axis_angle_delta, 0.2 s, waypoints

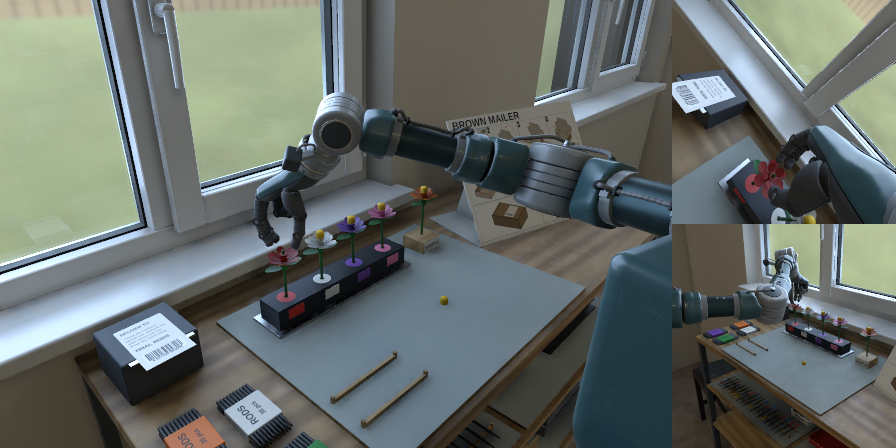R 641 141 969, -3 -1 -100, 80 60 -3, 30, tips 15 24 125, 24 70 126, 6 69 126, -10 40 66, -21 39 59. Base. Camera -43 375 1329, 82 -40 -42, -45 -89 -3

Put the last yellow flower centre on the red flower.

position: -0.9 -4.0 1.0; rotation: 0.13 0.22 -0.97 0.2; gripper: 1.2; thumb: 0.1 1.0 -0.3; index: -0.1 -0.6 -0.1; middle: 0.0 -0.5 -0.2; ring: 0.0 0.0 0.0; little: 0.0 0.0 -0.1
base: -0.1 -0.1 0.0
